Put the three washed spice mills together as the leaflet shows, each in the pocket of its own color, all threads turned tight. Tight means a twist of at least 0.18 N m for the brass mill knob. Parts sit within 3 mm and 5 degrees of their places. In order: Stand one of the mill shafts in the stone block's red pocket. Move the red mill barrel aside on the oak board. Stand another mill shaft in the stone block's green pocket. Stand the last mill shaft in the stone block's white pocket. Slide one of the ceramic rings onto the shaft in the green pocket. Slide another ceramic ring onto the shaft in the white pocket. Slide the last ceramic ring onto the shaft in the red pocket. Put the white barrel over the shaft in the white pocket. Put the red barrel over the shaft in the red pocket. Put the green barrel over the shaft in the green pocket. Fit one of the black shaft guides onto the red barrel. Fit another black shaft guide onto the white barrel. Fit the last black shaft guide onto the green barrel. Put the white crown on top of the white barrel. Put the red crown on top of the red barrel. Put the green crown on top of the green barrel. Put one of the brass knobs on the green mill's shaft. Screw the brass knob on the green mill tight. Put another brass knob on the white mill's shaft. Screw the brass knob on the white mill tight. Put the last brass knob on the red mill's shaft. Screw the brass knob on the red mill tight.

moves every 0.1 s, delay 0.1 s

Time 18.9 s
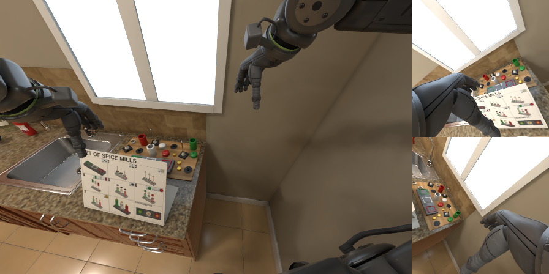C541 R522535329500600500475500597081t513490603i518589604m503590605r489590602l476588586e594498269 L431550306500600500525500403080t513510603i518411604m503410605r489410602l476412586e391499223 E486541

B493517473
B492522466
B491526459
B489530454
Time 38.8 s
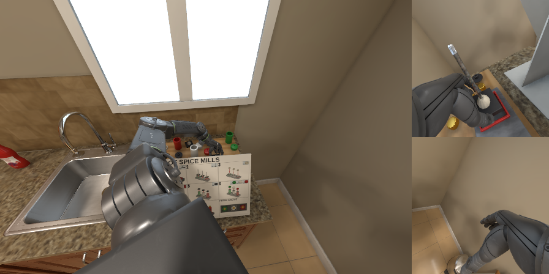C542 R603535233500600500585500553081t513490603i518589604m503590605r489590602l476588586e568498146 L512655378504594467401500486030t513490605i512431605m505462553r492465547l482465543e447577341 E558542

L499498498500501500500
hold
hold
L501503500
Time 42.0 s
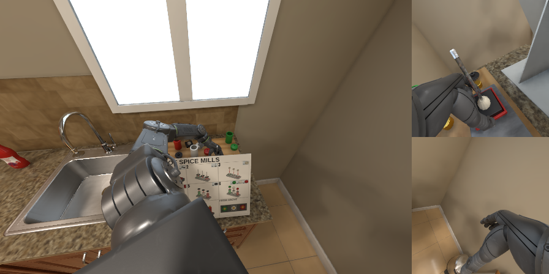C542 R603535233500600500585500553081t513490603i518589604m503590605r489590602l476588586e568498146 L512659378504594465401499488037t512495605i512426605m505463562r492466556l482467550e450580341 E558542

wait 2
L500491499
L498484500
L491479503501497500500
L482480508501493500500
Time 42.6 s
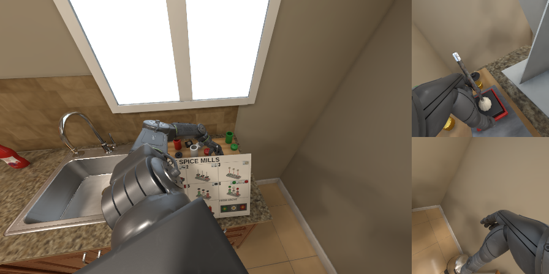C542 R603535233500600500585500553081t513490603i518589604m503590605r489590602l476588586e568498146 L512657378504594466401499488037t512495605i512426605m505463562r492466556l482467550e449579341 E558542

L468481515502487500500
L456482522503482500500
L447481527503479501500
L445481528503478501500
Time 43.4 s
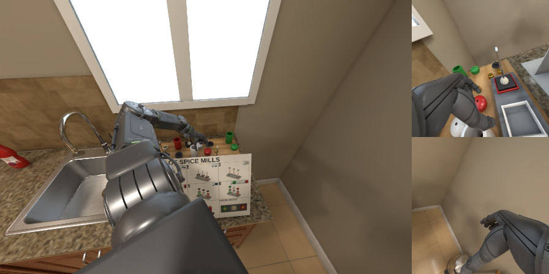C542 R603535233500600500585500553081t513490603i518589604m503590605r489590602l476588586e568498146 L489647390513595473410500457037t512495605i512426605m505463562r492466556l482467550e437562340 E558542

L488496505501496501500e495497499
L489496504501496500500e492500497
L488496504501495500500e490503496
L486495505501495500500e489504493
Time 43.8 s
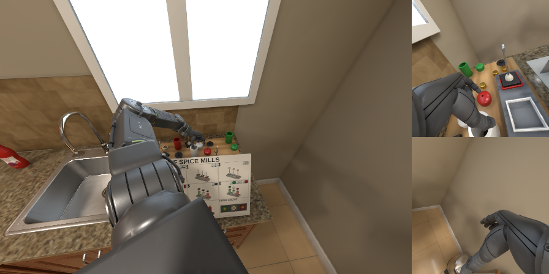C542 R603535233500600500585500553081t513490603i518589604m503590605r489590602l476588586e568498146 L486645392513596474412499452037t512495605i512426605m505463562r492466556l482467550e436560340 E558542

L485494505501494500500e488504494
L487493505501495500500e489505493
L483493507501493500500e486508490
L471488515502488501500e480513485
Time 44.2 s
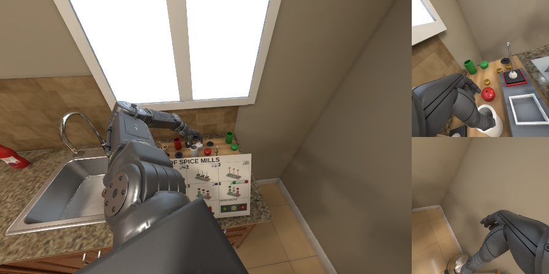C542 R603535233500600500585500553081t513490603i518589604m503590605r489590602l476588586e568498146 L482645394515596475415499447037t512495605i512426605m505463562r492466556l482467550e433561338 E558542

L456484523503482502500e475515479
L445481528503478502500e476517479
L440480530503476503500e480517480
L441482529503476503500e486517484
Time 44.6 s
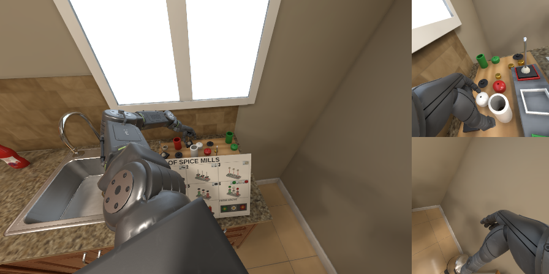C542 R603535233500600500585500553081t513490603i518589604m503590605r489590602l476588586e568498146 L471640401517597480424500434037t512495605i512426605m505463562r492466556l482467550e426565332 E558542

L446488528503477503500e493518489
L456503522502481503500e502519495
L468517516502486502500e508519500
L482524509
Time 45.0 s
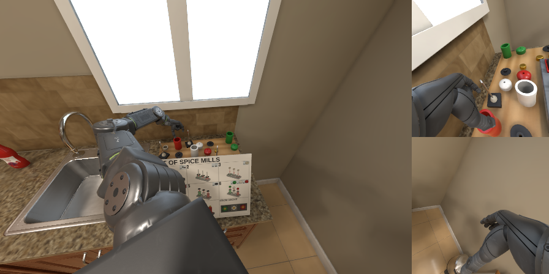C542 R604535233500600500585500553081t513490603i518589604m503590605r489590602l476588586e568498146 L453636411518597487443500418037t512495605i512426605m505463562r492466556l482467550e423571328 E558542

L491524505501496501500
L497515502
hold
hold
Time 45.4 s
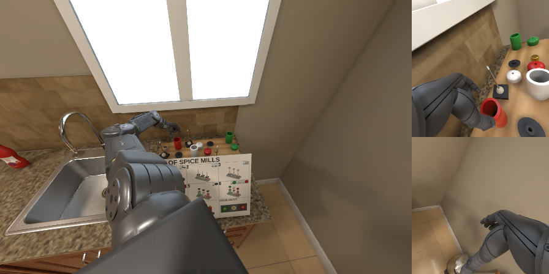C542 R604535233500600500585500553081t513490603i518589604m503590605r489590602l476588586e568498146 L448644413518598489449500414037t512495605i512426605m505463562r492466556l482467550e427576329 E558542

hold
hold
L500503498
L500509498
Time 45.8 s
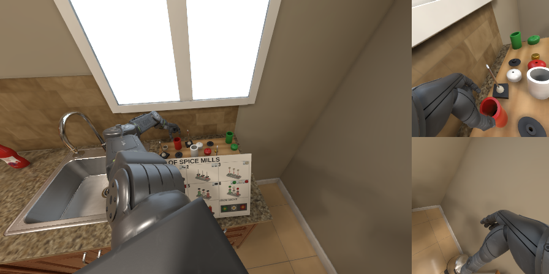C542 R603535233500600500585500553081t513490603i518589604m503590605r489590602l476588586e568498146 L448644414518598490449500414037t512495605i512426605m505463562r492466556l482467550e427577330 E558542

L500516498
L500520498
L500520498
L501516498
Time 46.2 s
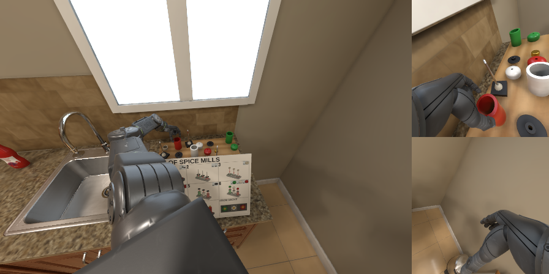C542 R604535233500600500585500553081t513490603i518589604m503590605r489590602l476588586e568498146 L448649413518598490449500414037t512495605i512426605m505463562r492466556l482467550e429580330 E558542

L501510498
hold
hold
hold
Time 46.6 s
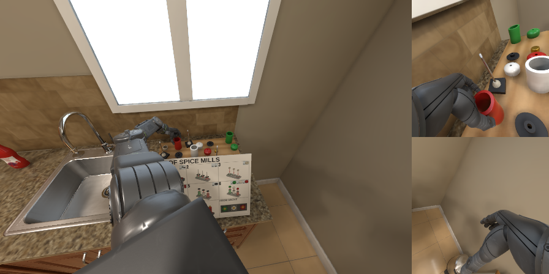C542 R603535233500600500585500553081t513490603i518589604m503590605r489590602l476588586e568498146 L448653413518598489449500414037t512495605i512426605m505463562r492466556l482467550e432583330 E558542

hold
L499498499t500497500i500504500
L499498499500499500500
Lt500497500i500504500
L499499498t500497500i500504500
Lt500497500i500504500
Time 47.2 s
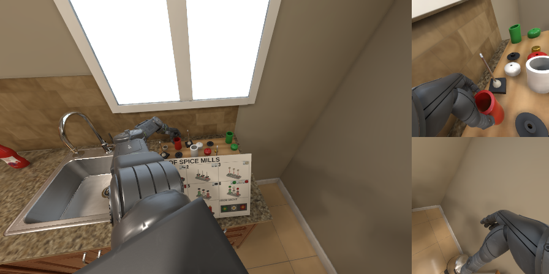C542 R603535233500600500585500553081t513490603i518589604m503590605r489590602l476588586e568498146 L448653413518598490450500413033t513492605i512431605m505463562r492466556l482467550e432583331 E558542

Lt500497500i500505500
Lt500501500i500501500
Lt500492499i501508499r500500499
Lt501484498i502516498m500500497r500500497l500500498
Lt502478496i503521496
hold
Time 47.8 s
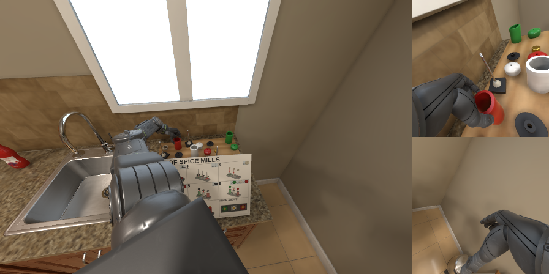C542 R603535233500600500585500553081t513490603i518589604m503590605r489590602l476588586e568498146 L448653413518598490450500413029t513490605i512434605m505463561r492466555l482467549e432583330 E558542

Lt501477496i502522495m500500497r500500498l501500498
Lr500500498
Lt502477496m500500497r499500498l500500498
hold
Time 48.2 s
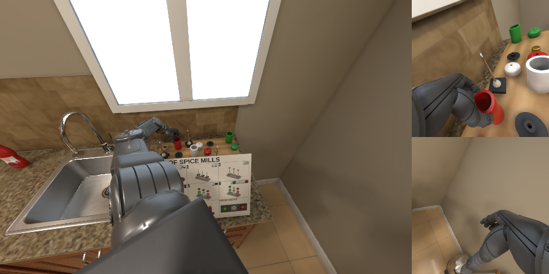C542 R603535233500600500585500553081t513490603i518589604m503590605r489590602l476588586e568498146 L448653413518598490450500413028t512489605i513434605m505463557r492466552l483467547e432583330 E558542

Lm500500498r500500498l500500498
L499494499
L499486499m500500498r500499498l500499498
L497482500500497500500
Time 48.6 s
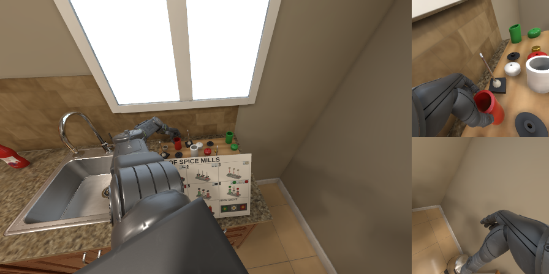C542 R603535233500600500585500553081t513490603i518589604m503590605r489590602l476588586e568498146 L448653413518598490450500413028t513489605i512434605m505463555r492466550l482467545e432583330 E558542

L493483502500493500500
L488488505500487500500m500499499r500499499l500499499
L483491508500481500500
L480494511500477499500
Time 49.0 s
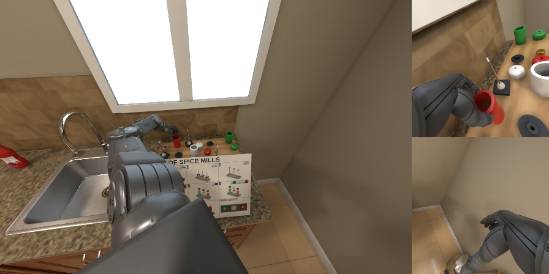C542 R603535233500600500585500553081t513490603i518589604m503590605r489590602l476588586e568498146 L446648414518598490456500410028t513489605i512434605m505463553r492465548l482466543e428579330 E558542

L478495512500475499500e496487501
L479496511501478499500
L483496508501482500500
L488497505501487500500
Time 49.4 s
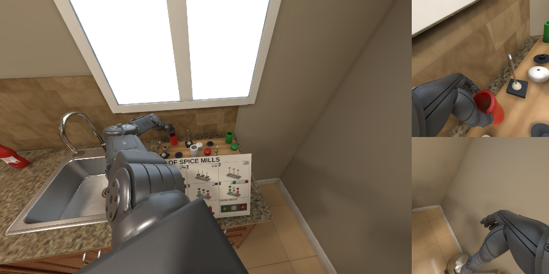C542 R604535233500600500585500553081t513490603i518589604m503590605r489590602l476588586e568498146 L440647418521598495479500402028t513489605i512434605m505462553r492464548l482465543e427576330 E558542

hold
hold
hold
hold
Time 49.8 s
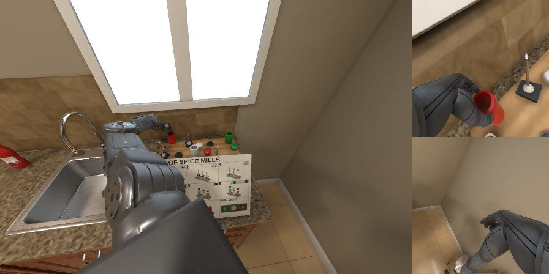C542 R604535233500600500585500553081t513490603i518589604m503590605r489590602l476588586e568498146 L437646420522598498491500400028t513489605i512434605m505462553r492464548l482465543e426574330 E558542

L499503498500500501500
L499508498
L499512498
L500513498
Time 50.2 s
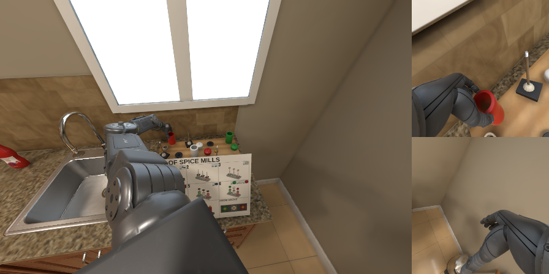C542 R604535233500600500585500553081t513490603i518589604m503590605r489590602l476588586e568498146 L437648420521598498491500400028t513489605i512434605m505462553r492464548l482465543e427575330 E558542

L500512498
L500511498
L500507498
L500503498500500500500
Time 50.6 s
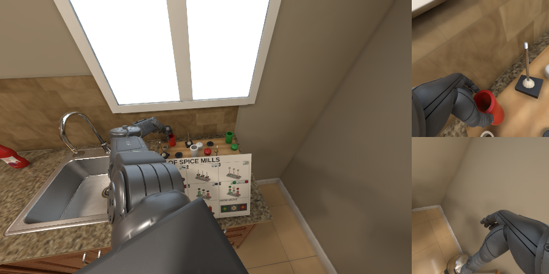C542 R604535233500600500585500553081t513490603i518589604m503590605r489590602l476588586e568498146 L437652420521598498491500400028t513489605i512434605m505462553r492464548l482465543e429579330 E558542

hold
hold
hold
L500499499t500488499i501512499
Lt499500500i500501500
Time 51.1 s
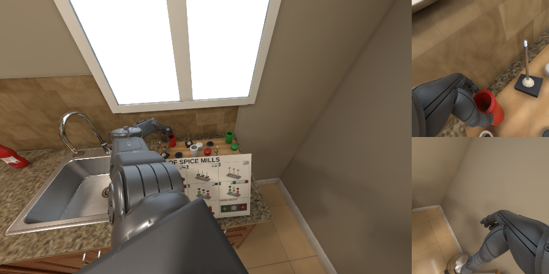C542 R603535233500600500585500553081t513490603i518589604m503590605r489590602l476588586e568498146 L437653420521598498491500400028t513489605i512434605m505462553r492464548l482465543e430580330 E558542

Lt500501500i500499500
Lt500501500i500499500
Lt500501500i500498500
Lt500502500i500498500
Lt500504500i500495500m500501503r500500501l500501502
Lt500503500m500500505r500503503l501502503
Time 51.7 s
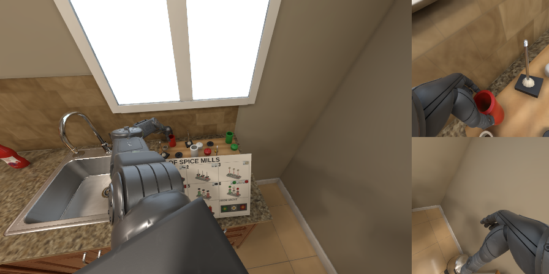C542 R603535233500600500585500553081t513490603i518589604m503590605r489590602l476588586e568498146 L437653420521598498491500400033t512493605i512431606m505462553r492464548l482465543e430580331 E558542

Lt500501500m500500505r500501505l500502504
Li501499500m500500505
Li501500500m500501504r500500503
Lm500501504l501500501
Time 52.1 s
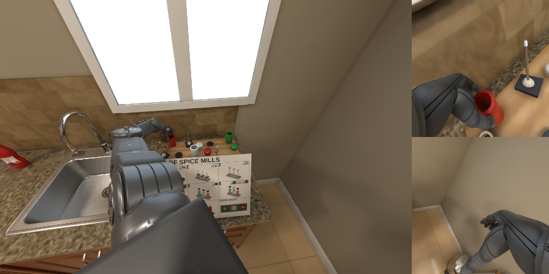C542 R603535233500600500585500553081t513490603i518589604m503590605r489590602l476588586e568498146 L437653420521598498491500400037t512494605i512427606m505463559r492466552l482467547e430580331 E558542

Lr500500502l501500501
Lr500500502l501500501
Ll500500501
Ll500500502
L499497498t500502500i500498500
L499491498
